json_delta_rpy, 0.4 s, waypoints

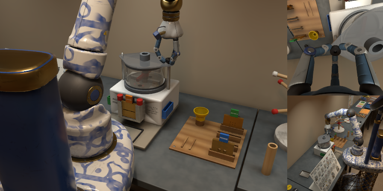R 475 -162 260, -1 0 -100, 78 62 0, 23, tips 0 -19 147, 18 10 146, -18 10 147. Base. Camera -509 -299 654, 85 21 -48, 23 -97 -2

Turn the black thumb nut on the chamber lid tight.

{"arm": {"position": {"x": 0.6, "y": 0.7, "z": 0.7}, "rotation": {"roll": 0.0, "pitch": -0.3, "yaw": 55.2}, "grip": 0.06, "thumb": {"thumb_x": 0.0, "thumb_y": 11.1, "thumb_z": -4.9}, "index": {"index_x": -11.3, "index_y": -6.0, "index_z": -5.3}, "middle": {"middle_x": 15.6, "middle_y": -6.3, "middle_z": -7.8}}, "base": {"forward": -0.1, "left": 0.1, "turn_left": 0.0}}
